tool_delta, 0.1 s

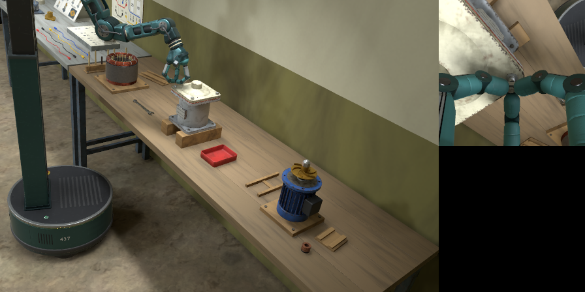R -91 744 1754, 0 100 0, -86 0 50, 8, tips 0 -13 136, 10 6 136, -10 6 136. Base. Camera 986, 7 51 86, 99 -13 0

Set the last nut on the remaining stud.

R500500502500500493492t500507496i489494491m511493491 B500500500
